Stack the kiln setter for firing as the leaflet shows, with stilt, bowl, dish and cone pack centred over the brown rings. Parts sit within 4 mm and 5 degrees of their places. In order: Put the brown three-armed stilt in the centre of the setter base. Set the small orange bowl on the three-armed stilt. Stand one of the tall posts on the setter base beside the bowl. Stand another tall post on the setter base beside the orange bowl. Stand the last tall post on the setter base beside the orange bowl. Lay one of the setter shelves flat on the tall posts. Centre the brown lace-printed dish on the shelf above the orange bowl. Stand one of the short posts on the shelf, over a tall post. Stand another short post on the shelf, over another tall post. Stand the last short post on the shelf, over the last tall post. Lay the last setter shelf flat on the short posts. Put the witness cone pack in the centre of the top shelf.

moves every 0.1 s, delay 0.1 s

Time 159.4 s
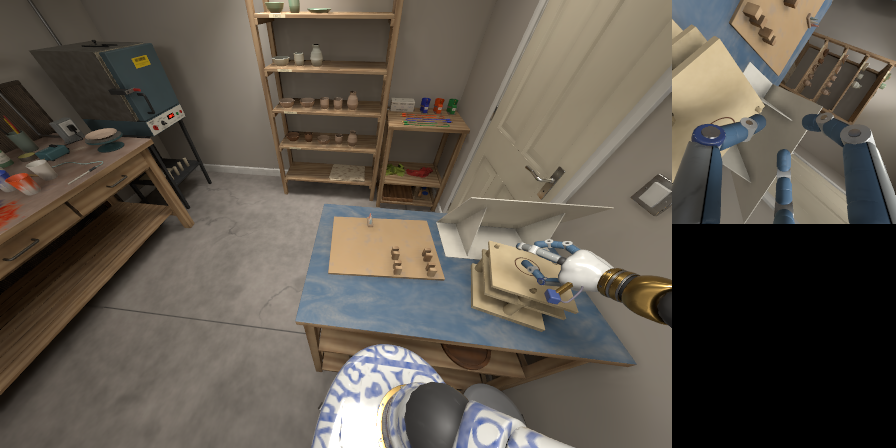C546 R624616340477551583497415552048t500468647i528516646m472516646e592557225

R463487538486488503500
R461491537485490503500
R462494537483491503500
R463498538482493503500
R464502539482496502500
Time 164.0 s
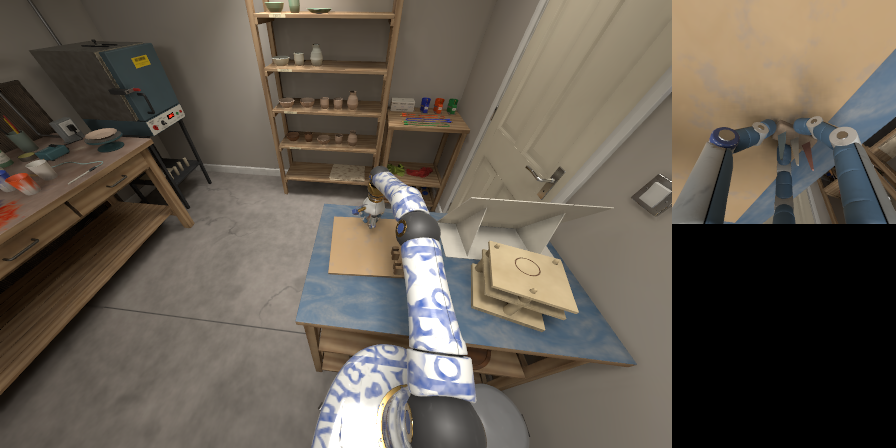C546 R540674422500599510501490599025t500482647i519511647m481511647e548596336

Rt500511494i485492492m515492492
Rt500512494i484491491m516491491
hold
hold
R502487497500502500500
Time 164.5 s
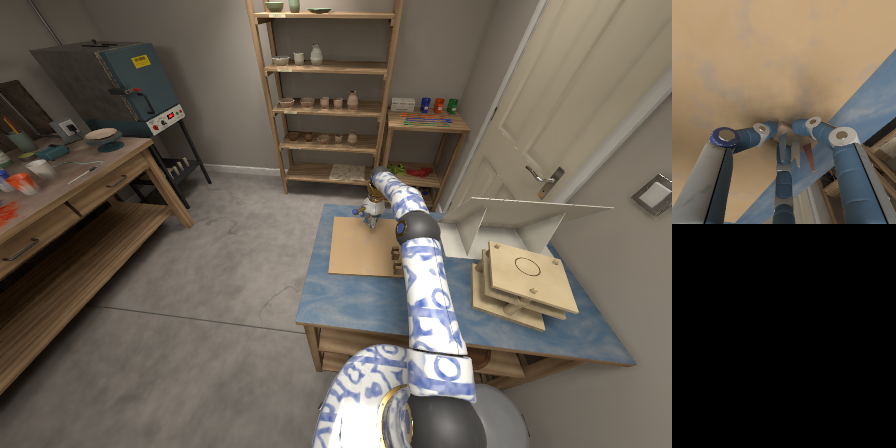C546 R540674422500599510501490599021t500483646i517509646m483510646e548596336

R505475495500505500500e507482494
R512470489500510500500
R518473484499516500500
R521475481498519501500
R523477480498520501500
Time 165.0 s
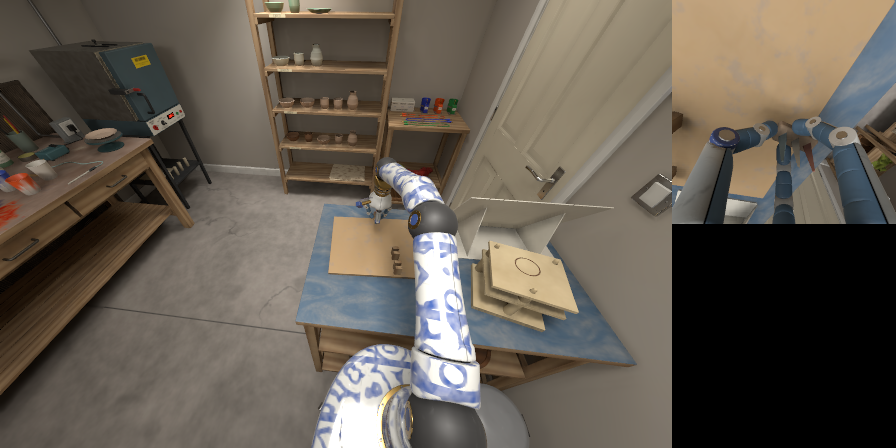C546 R545662417501599510518490598021t500483646i517509646m483510646e552586333

R526480479498519501500i484493492
R527481478499519501500
R528481477499519500500
R530482476499520500500
R532483476498520500500
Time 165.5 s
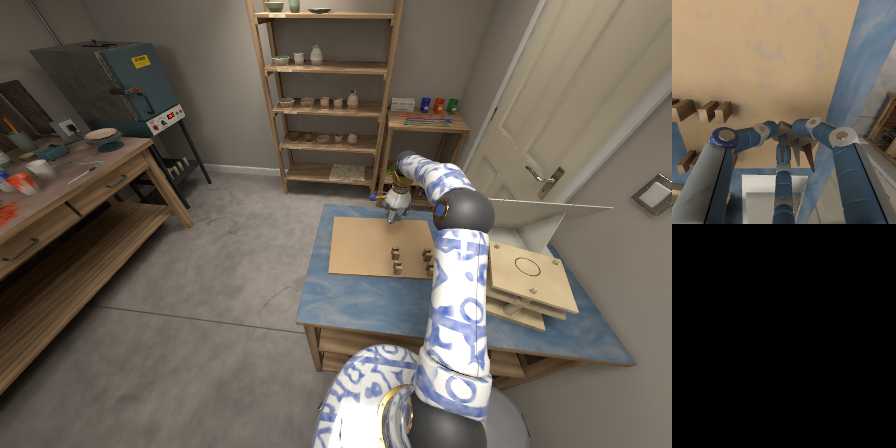C546 R559652406503600508551492585021t500483646i517510646m482509646e558571323

R534484475498519500500t500510495m516493492
R536484474499519500500
R537484473499519500500
R538485471499519500500
R540486471499519500500
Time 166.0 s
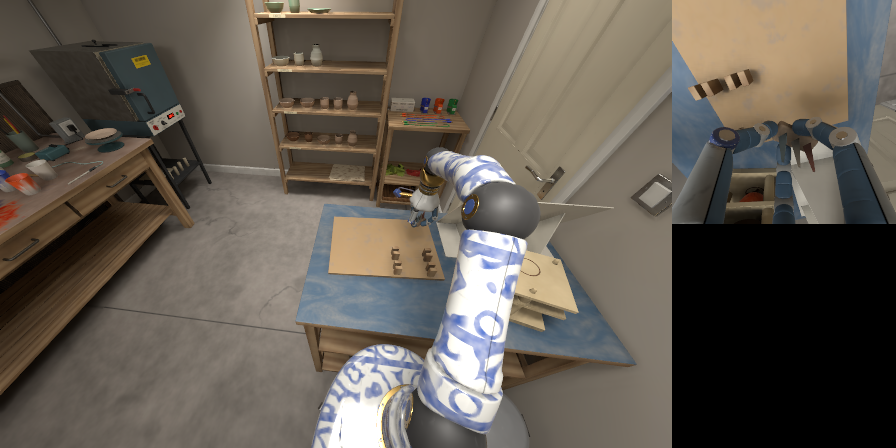C546 R577643392505600505578493562021t500484646i517510646m483510646e563560313

R541486470499520500500
R543486469499520500500
R543487468499519499500e511490481
R543489468499519499500
R542491468499519499500
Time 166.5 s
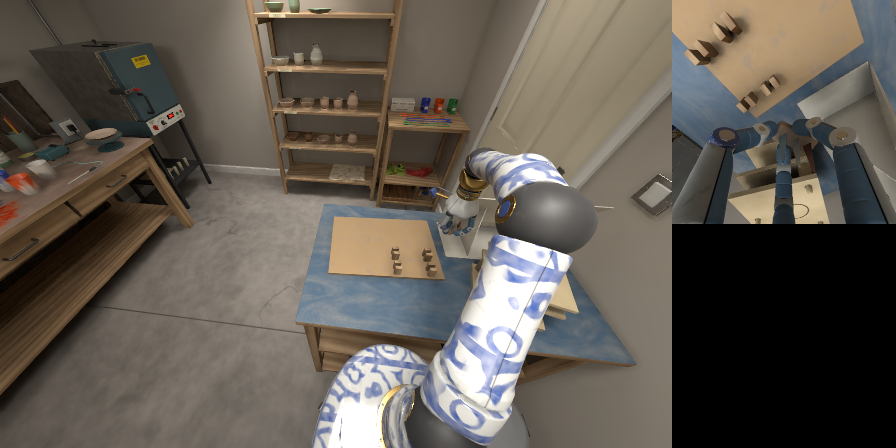C546 R599636376506600502595493531021t500484646i517510646m483510646e568552302

R543492469499520499500
R542494469499520499500
R541495471499519499500i483493491m516494492
R540497472500519499500
R540499473500519499500
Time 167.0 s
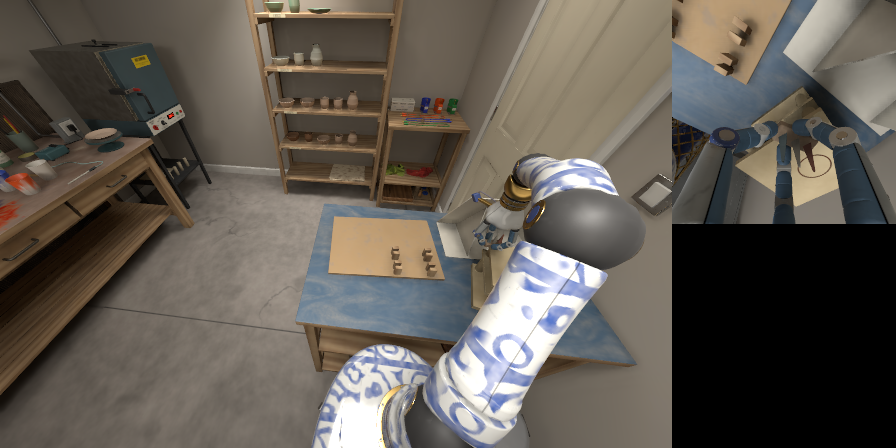C546 R621633359507600499600492496021t500484646i517510646m483510646e572550295

R539502474500519498500
R537503476500518498500
R531503481500515498500
R523503487500511499500
R513502493500506499500
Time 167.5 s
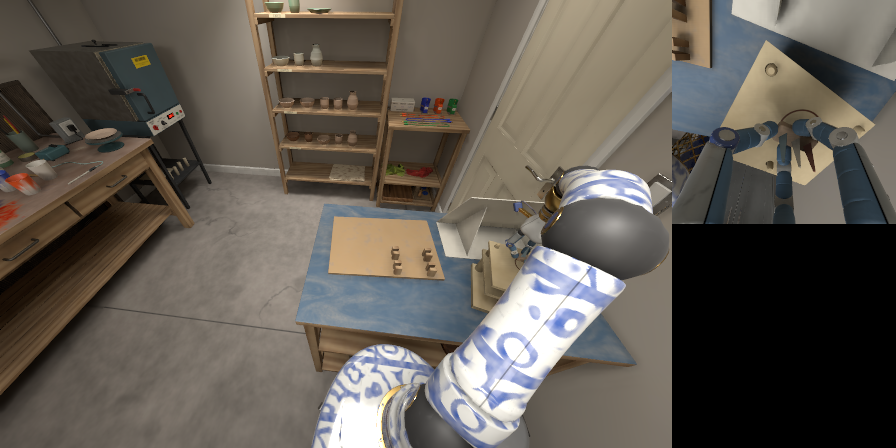C546 R640634347509600497593490466021t500484645i517510646m483510646e578552293

hold
hold
hold
R500502502500501499500
R500504503501503499500
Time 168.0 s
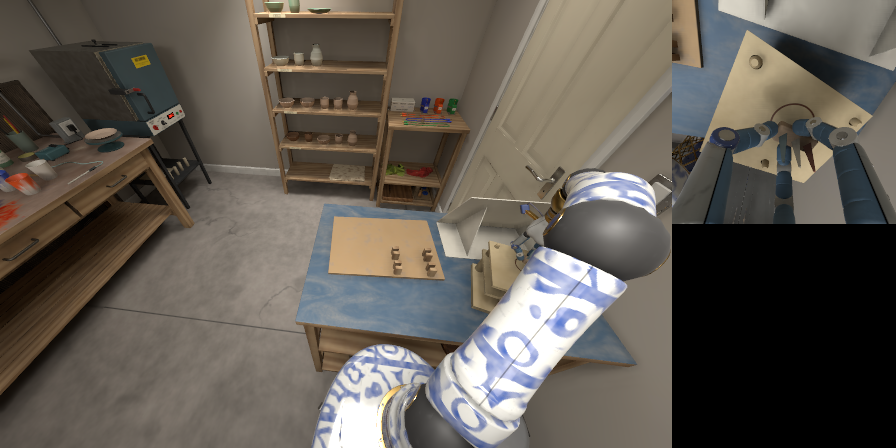C546 R642635346510599497592490463021t500484645i517510646m483510646e579552293

R499506503502503499500
R500507502502502499500
R500507501t500509496i482494491m517494492
R500507501
R500505500
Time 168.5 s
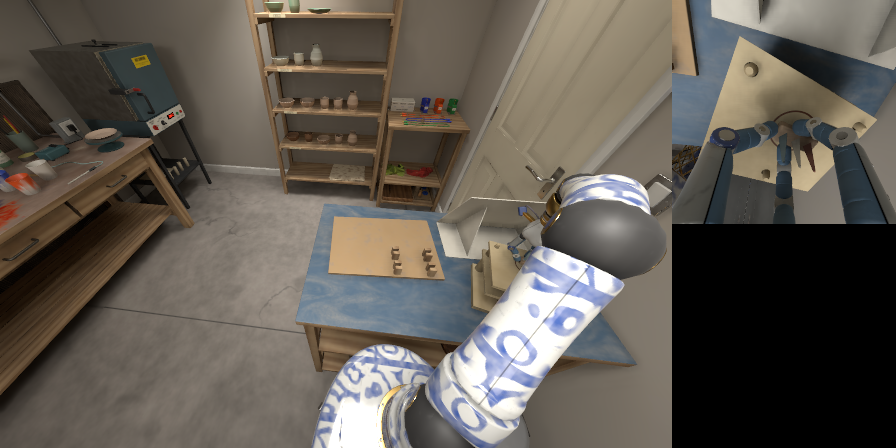C546 R642638347511599498591489459021t500484645i517510646m483510646e579553294

hold
hold
hold
Rt500504498i491497496m509497496
Rt500499500i499500500m501500500
Ri501500500m499500500
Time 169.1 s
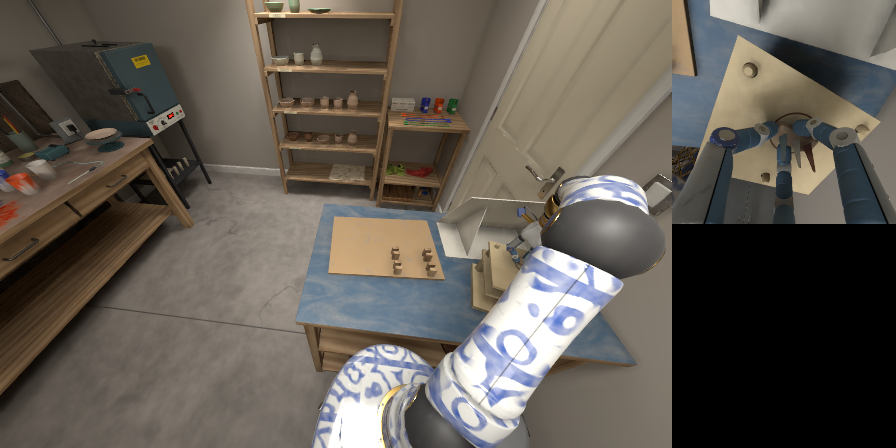C546 R642639347511599498591489459022t500483646i517511646m482511646e579553294

Rt500499500i501501500m499501500
Rt500498500i501501500m499501500
Rt500497500i502501500m498501500
Rt500490501i507504500m493504500
Rt500486501i510505500m490506500
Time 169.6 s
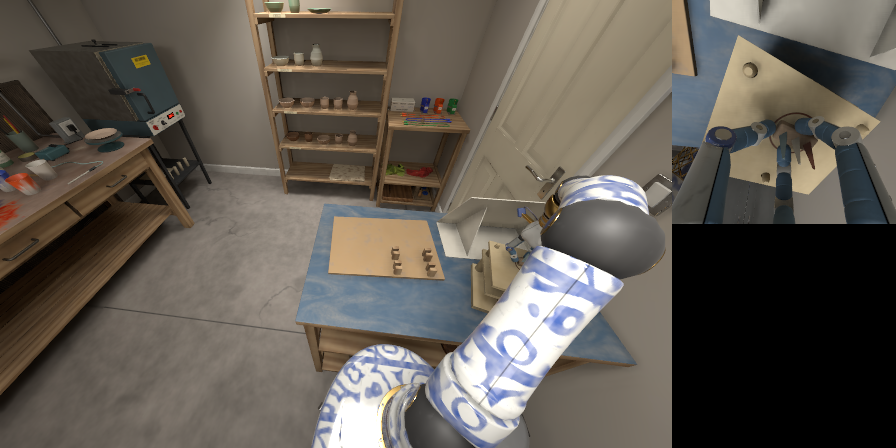C546 R642639347511599498591489459029t500480646i520512647m479512646e579553294

Ri508504500m493504500
hold
Rt500498500
hold
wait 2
R500486500
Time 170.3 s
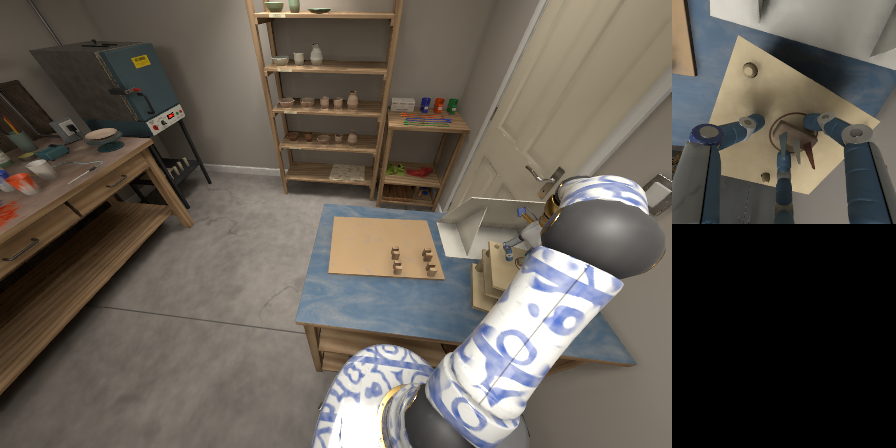C546 R642639347511599498591489459051t500466647i529517647m471517646e579553294

R499472499
R493462493
R486459486t500497500i502501500m497502500
R479461478t500492500i507504500m493504500
R476466475t500487500i511507500m488507500
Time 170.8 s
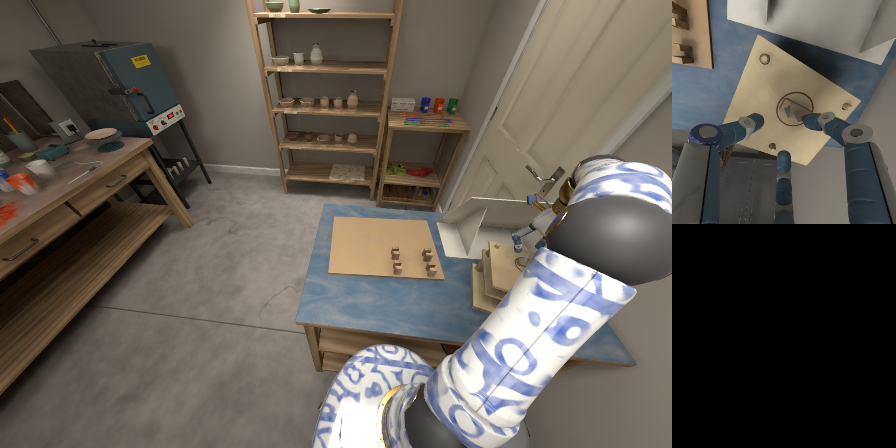C546 R638623343511599499591489459054t500465647i530517647m470517646e575548290

R479474477t500484500i514508500m486508500
R485482483i511506500
R492490491
hold
hold
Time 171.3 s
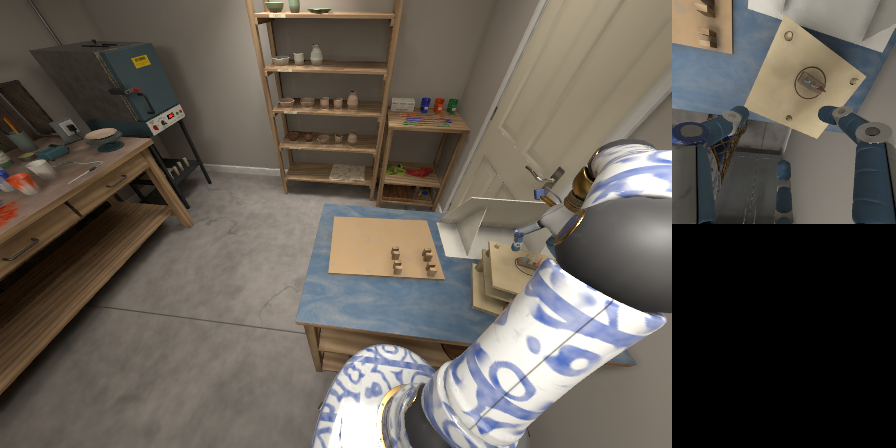C546 R630613335511599499591489459088t500447647i545526647m455526647e565540280

hold
hold
hold
hold
hold
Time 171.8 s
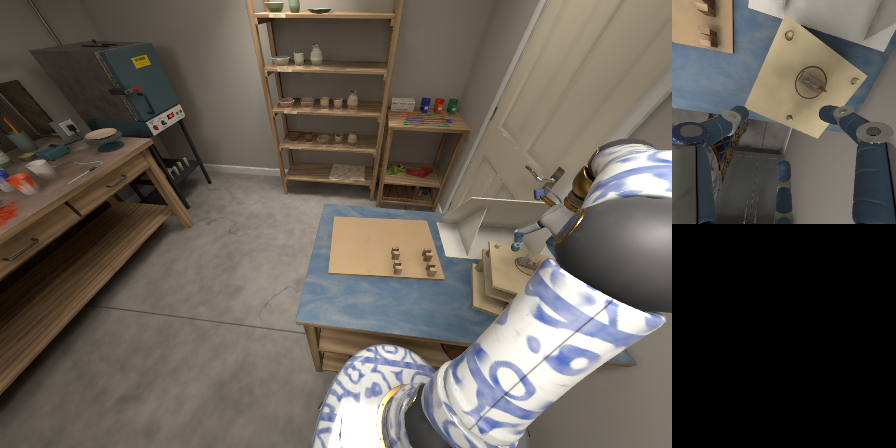C546 R630613335511599498591489459089t500447647i546526647m455526646e565540280

hold
hold
hold
hold
hold
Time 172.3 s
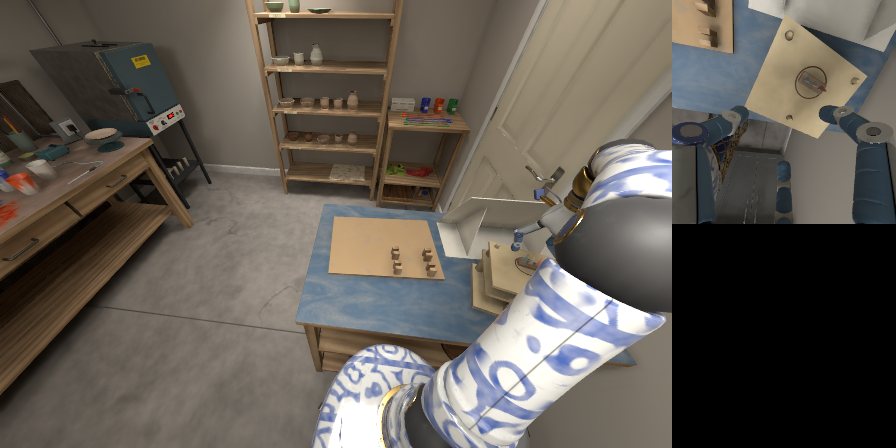C546 R630613335511599498591489459089t500447647i546526647m455526646e565540280

done
